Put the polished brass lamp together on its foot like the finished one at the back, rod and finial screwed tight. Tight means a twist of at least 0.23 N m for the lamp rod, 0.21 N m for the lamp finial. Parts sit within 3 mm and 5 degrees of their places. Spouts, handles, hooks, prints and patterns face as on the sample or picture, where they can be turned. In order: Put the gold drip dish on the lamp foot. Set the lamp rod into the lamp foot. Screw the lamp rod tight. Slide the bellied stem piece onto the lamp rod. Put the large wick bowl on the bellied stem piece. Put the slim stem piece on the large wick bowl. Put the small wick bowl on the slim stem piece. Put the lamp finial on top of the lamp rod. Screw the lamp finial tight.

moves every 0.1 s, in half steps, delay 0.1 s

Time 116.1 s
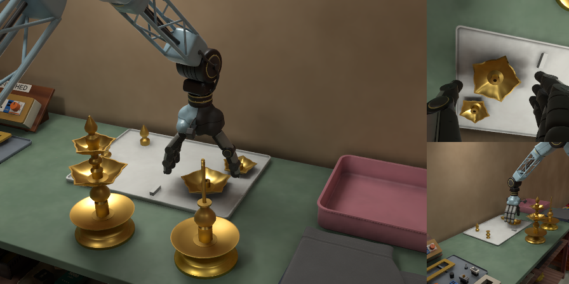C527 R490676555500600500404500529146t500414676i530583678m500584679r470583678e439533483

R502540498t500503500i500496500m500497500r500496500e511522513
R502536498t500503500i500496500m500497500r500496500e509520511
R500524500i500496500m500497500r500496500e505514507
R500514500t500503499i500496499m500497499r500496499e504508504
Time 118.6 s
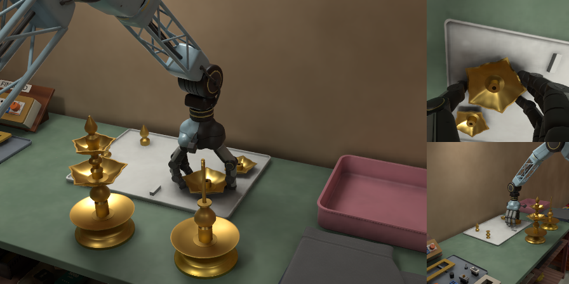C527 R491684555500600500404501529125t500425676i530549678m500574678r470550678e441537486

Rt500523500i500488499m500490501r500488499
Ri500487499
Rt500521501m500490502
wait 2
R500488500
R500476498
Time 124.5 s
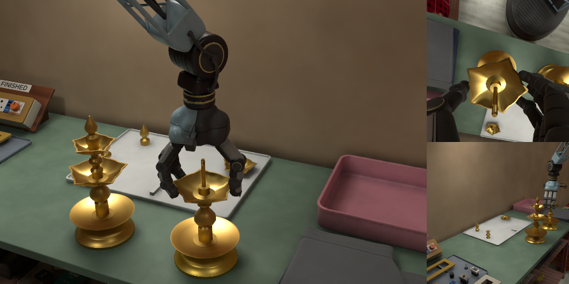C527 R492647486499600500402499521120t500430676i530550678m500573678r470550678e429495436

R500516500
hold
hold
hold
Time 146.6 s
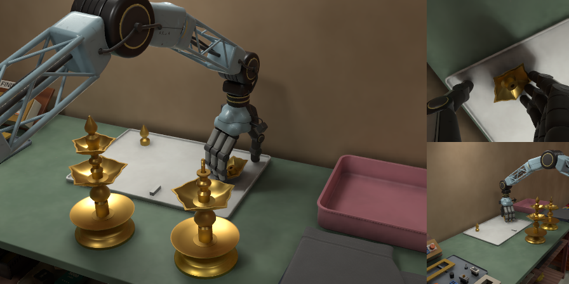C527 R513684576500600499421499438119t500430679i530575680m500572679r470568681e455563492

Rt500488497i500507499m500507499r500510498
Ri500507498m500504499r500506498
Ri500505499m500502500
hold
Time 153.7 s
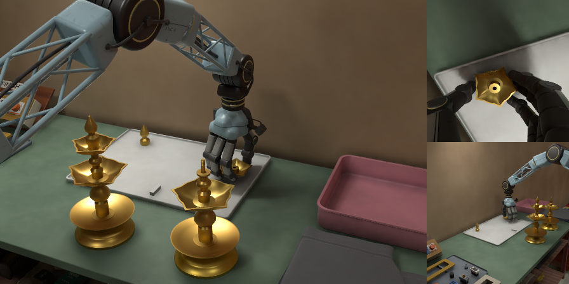C527 R510683569500600499431500428085t500444676i530530678m500552678r470531678e460555483

R492418461500520500500
R485410442500524500500
R485408430500526500500
R483412424500526500500
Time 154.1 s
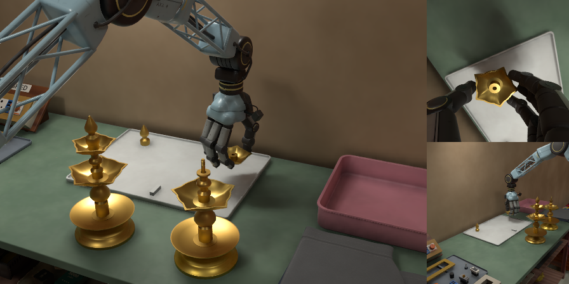C527 R509668562501600500422500437085t500444676i530529678m500552678r470531678e457541477

R484416420498526502500
R484416418498526502500
R482418418500526502500
R482420416500526502500
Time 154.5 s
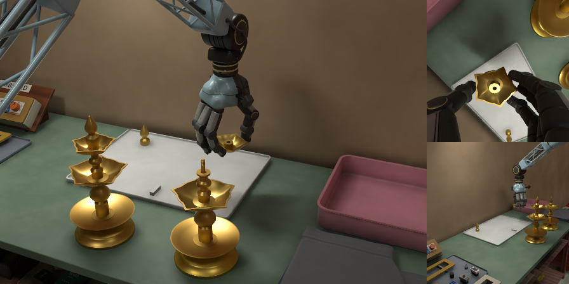C527 R505651546501600500412501452085t500444676i530529678m500552678r470531678e450522464

R482422416498528502500
R482426414498528500500
R480430410498526500500
R481432406498526502500
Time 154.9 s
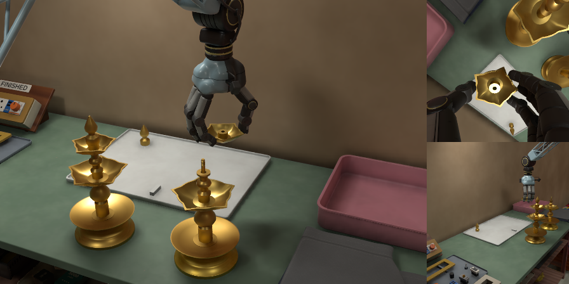C527 R501634527501600500404501473085t500444676i530529678m500552678r470531678e438504446

R479438404498526502500
R479448402498526502500
R476460395498526502500e443456440
R478474393498526502500e445462445
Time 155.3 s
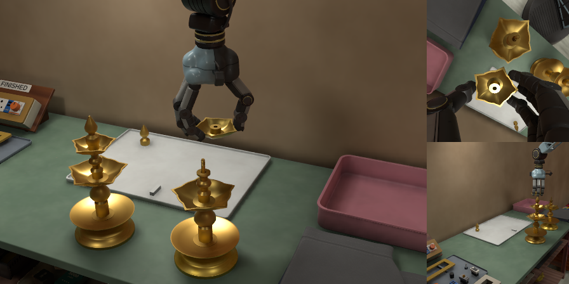C527 R497623509501600500401501488085t500444676i530529678m500552678r470531678e430495435

R479494406498526500500
R483506422500524500500
R489512447500520502500
R493508465498514502500
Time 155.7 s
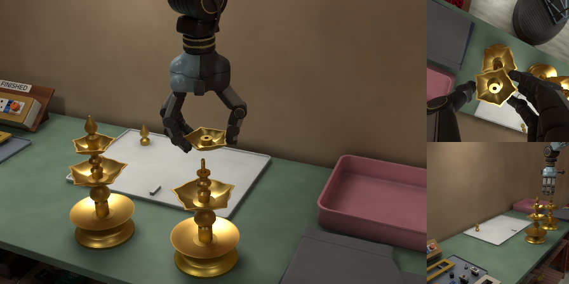C527 R493621490501600500400501507085t500444676i530529678m500552678r470531678e420489425

R498506484498508500500
hold
R500498500
hold
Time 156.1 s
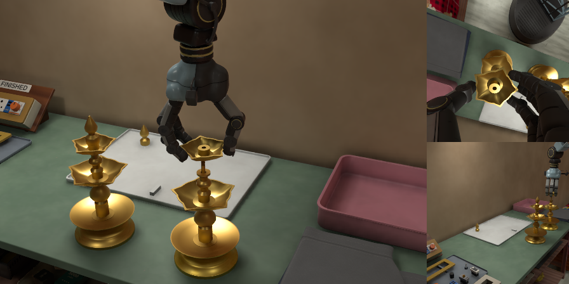C527 R492622485501600500401501513085t500444676i530529678m500552678r470531678e419488423

hold
hold
R498500500500500502500
R496504500
R496506500
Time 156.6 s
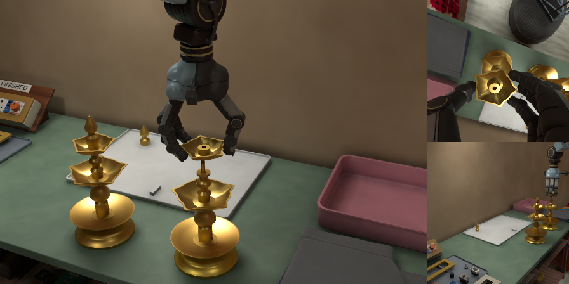C527 R492622485500600500401500513085t500444676i530529678m500552678r470531678e420488424

R498508498
R500508498
R500510500
R500510500
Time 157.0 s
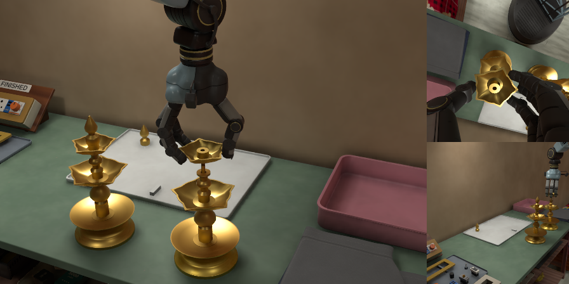C527 R492624485500600500401500513085t500444676i530529678m500552678r470531678e420489424

R500508500
R500508500
R500508500
R500510500
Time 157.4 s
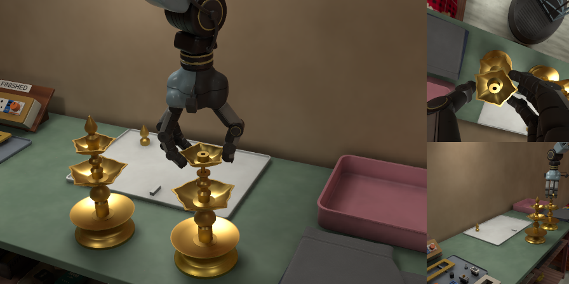C527 R492626485500600500401500513085t500444676i530529678m500552678r470531678e421489425

R500510498
R500510498
R498508500
R500508500
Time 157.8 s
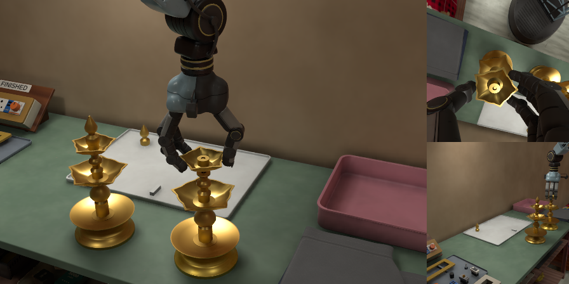C527 R492629485500600500401500513085t500444676i530529678m500552678r470531678e422490426

R500510500
R500510500
R500510500
R500506500
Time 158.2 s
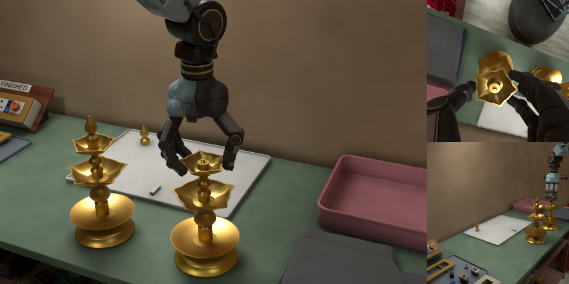C527 R492631485500600500401500513085t500444676i530529678m500552678r470531678e423490426

hold
hold
hold
R500500500t500513500i500497501m500494500r500496500
Rt500505503i500518506m500505502r500520505
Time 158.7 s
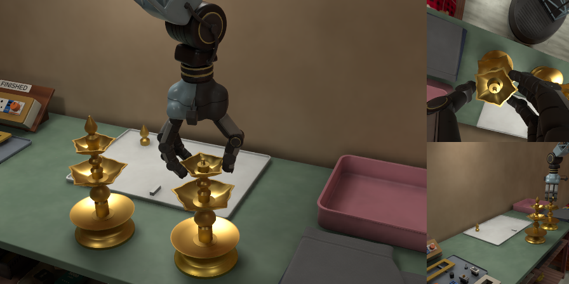C527 R492632485500600500401500513085t500444676i530529678m500552678r470531678e424490427

Rt500482505i500560499m500519503r500554501
Rt500467501i500576488m500533500r500583482
Rt500466498i500565480m500526499r500562481
Rt500478496i500535483m500516498r500534484
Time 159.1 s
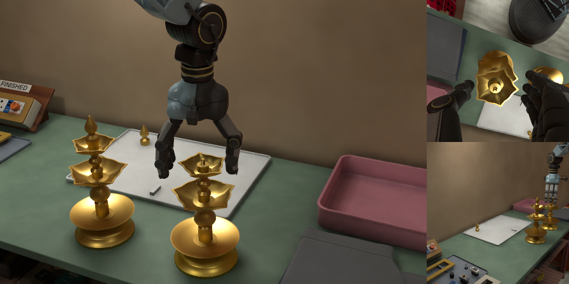C527 R492632485500600500401500513132t500423680i530594676m500578681r470597675e424490427

Rt500491498i500516489m500508498r500514490
Rt500495498i500512490r500510493
Rm500503499r500509493
R499502510t500503499m500498499
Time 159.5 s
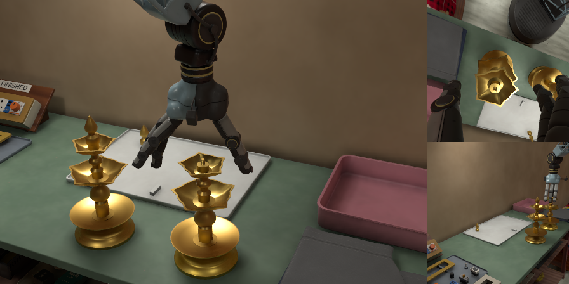C527 R492632485500600500401500513152t500408677i530621660m500589679r470621660e424490427

R497504528500498500500t500507500m500493500
R495510552500496500500t500510500m500491500
R495514576498494500500t500510499m500490500
R493520594500492500500t500509499m500490499
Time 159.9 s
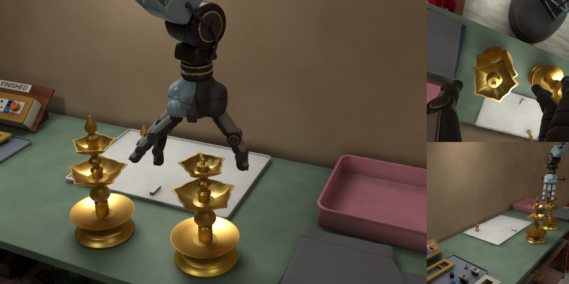C527 R491633491500600500401500512145t500414677i530624657m500583679r470624657e425492429

R492522608500492500500t500507499m500490499
R489522611500492500500t500507500m500490500
R487522615500492500500t500507500m500490500
R485522615502492500500t500507500m500489500e515540572
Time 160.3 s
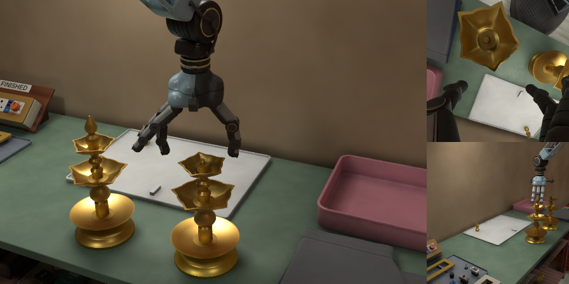C527 R490637511499600498400499507122t500424676i530624657m500570678r470625657e431498442

R483522615502492500500t500507500m500489500
R479522615502492498500t500508499m500489500
R475524612502492498500t500508499m500488500
R473522610502492498500t500509500m500488500
